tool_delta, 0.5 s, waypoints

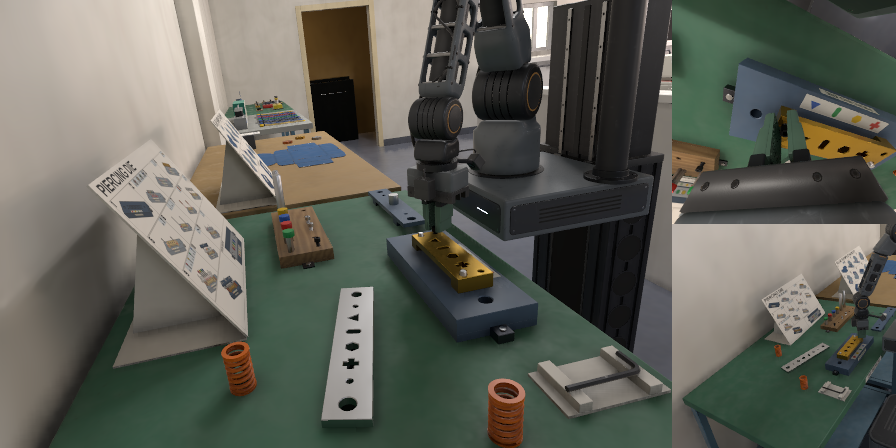R 158 292 748, 0 100 0, 68 0 -73, 12. Base. Camera 371, -4 34 94, 99 11 0

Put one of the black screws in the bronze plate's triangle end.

R494509500500500635489 B500500500
